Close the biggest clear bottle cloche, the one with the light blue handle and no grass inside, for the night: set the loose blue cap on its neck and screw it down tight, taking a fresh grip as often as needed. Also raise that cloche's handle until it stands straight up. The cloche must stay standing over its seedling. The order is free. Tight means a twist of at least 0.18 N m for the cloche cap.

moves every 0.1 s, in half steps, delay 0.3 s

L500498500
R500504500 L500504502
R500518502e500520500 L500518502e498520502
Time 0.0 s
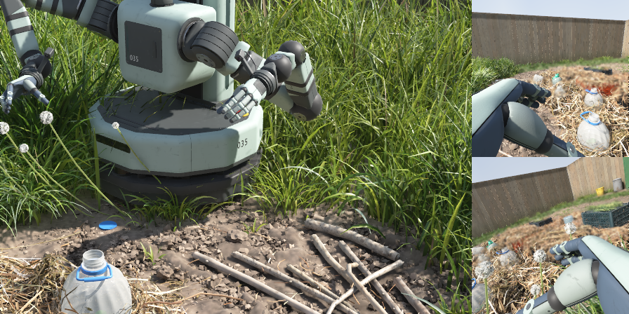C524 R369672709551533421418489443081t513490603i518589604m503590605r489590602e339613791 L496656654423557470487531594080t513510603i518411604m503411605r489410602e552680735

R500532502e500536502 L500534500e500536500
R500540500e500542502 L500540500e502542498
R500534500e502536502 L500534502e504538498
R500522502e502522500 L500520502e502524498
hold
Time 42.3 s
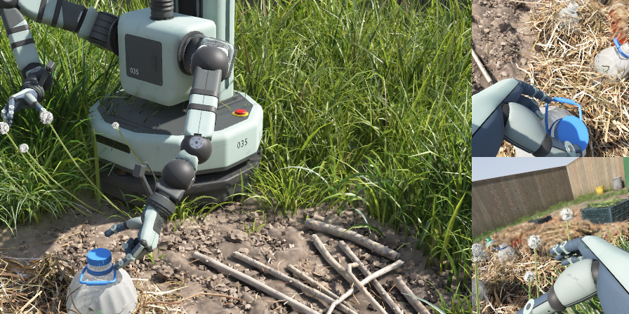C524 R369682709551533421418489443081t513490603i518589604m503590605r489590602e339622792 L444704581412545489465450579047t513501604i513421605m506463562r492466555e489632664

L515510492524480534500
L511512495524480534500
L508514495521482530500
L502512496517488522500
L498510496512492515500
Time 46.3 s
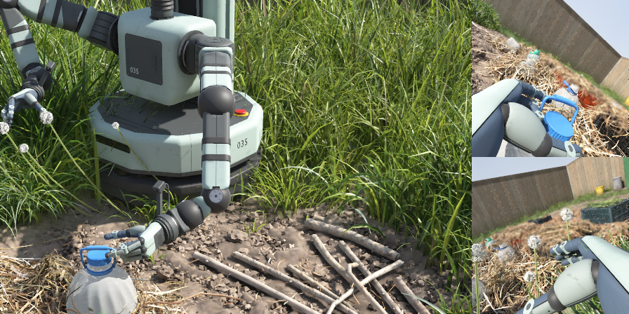C524 R369682709551533421418489443081t513490603i518589604m503590605r489590602e338622791 L440706587403511480481507598047t513501604i513421605m506463562r492466555e493655662

L501506508465500496500
L501506508470500497500
L499504506474500499500
L500504504482500500500
L500500502490500499500
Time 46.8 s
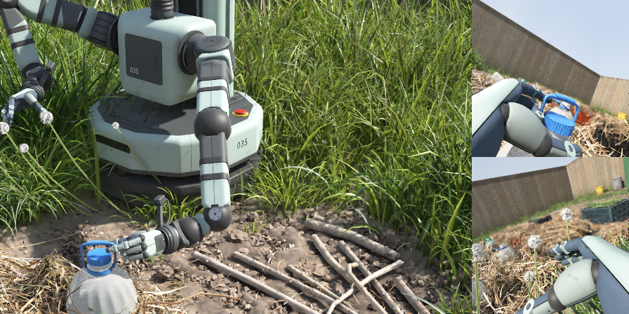C524 R369682709551533421418489443081t513490603i518589604m503590605r489590602e338622791 L440708589403508476482540590047t513501604i513421605m506463562r492466555e490670665

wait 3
Lt500503500i500496500
Lt500505500i500495500
hold
hold
L504498502
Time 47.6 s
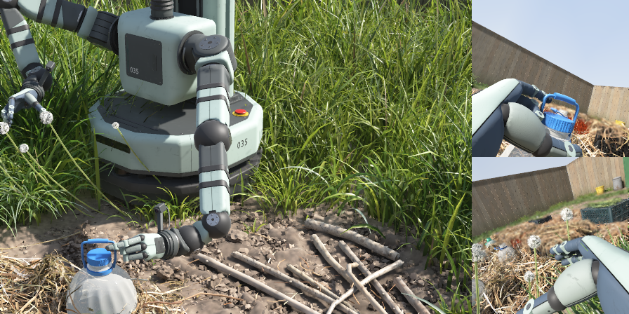C524 R369682709551533421418489443081t513490603i518589604m503590605r489590602e338622791 L439709589403506476482550585048t513502604i513419605m506463562r492466555e491679669

L508498503
L523494506
L541488510
L558478516
L565466525
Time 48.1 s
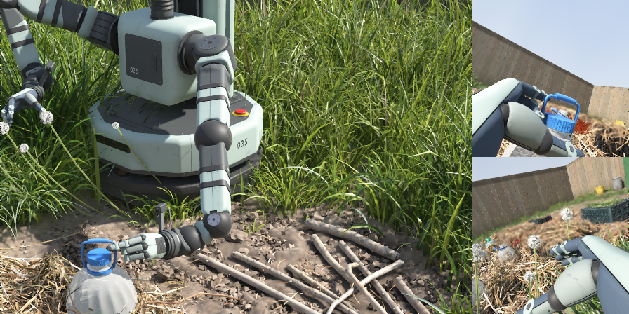C524 R369682709551533421418489443081t513490603i518589604m503590605r489590602e338622791 L440709589403506476482550585054t513506604i513416605m506463562r492466555e491679669

L561468525502498500500e541460489
L541474522500498500500e556474500
L522474518e561482505
L516470516496502500500e553482506
L514474517e539480506
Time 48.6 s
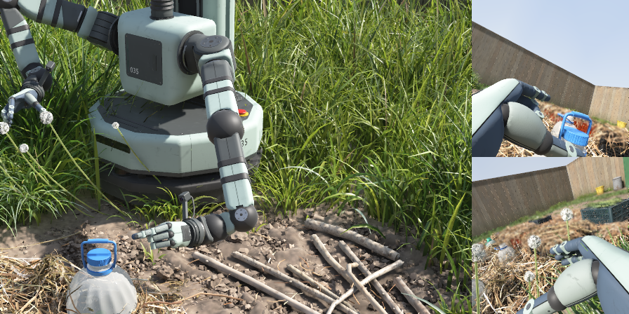C524 R369682709551533421418489443081t513490603i518589604m503590605r489590602e338622791 L455703594403507475481549585054t513506604i513416605m506463562r492466555e499670666

L514478519e533476504
L517472522e537468506
L517474522e537470508
L509482513e519484504
L503494506
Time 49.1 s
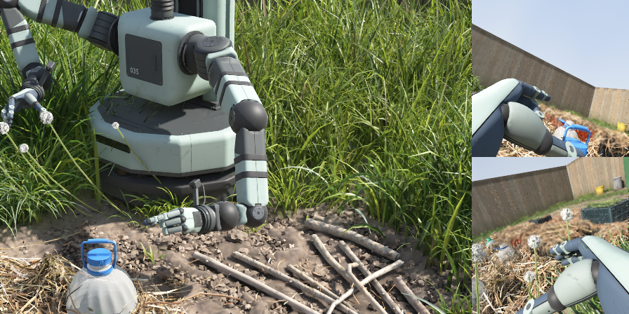C524 R369682709551533421418489443081t513490603i518589604m503590605r489590602e339622792 L459697599403506475481550585054t513506604i513416605m506463562r492466555e512664667

hold
hold
hold
hold
hold
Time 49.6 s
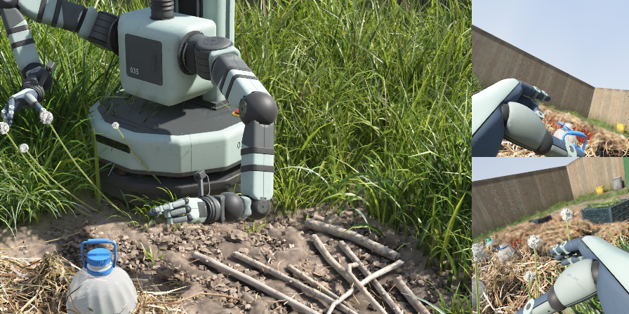C524 R369682709551533421418489443081t513490603i518589604m503590605r489590602e339622791 L461693602403506476482550585054t513506604i513416605m506463562r492466555e517660668

hold
hold
hold
hold
hold
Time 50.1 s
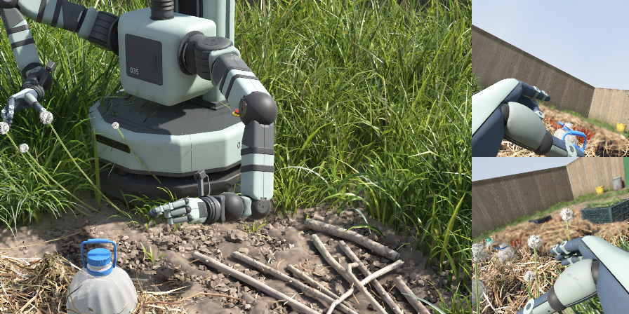C524 R369682709551533421418489443081t513490603i518589604m503590605r489590602e339622791 L461694602403506476482550585054t513506604i513416605m506463562r492466555e517660668

hold
